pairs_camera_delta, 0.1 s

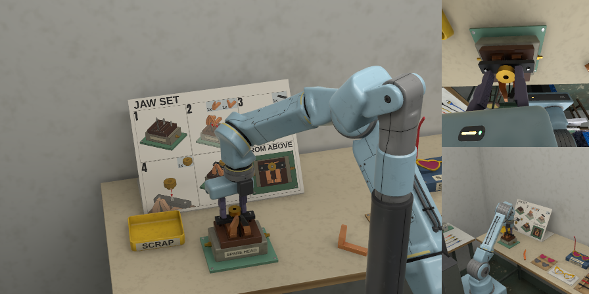R 45 141 1670, 5 87 49, 93 -22 31, 38. Base. Camera 1877, -4 -87 -50

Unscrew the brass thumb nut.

position x=+3 y=+1 z=-2 rotation rx=+0.2 ry=+7.9 rz=+4.4 | base forward=+0 left=+0 turn_left=+0.0
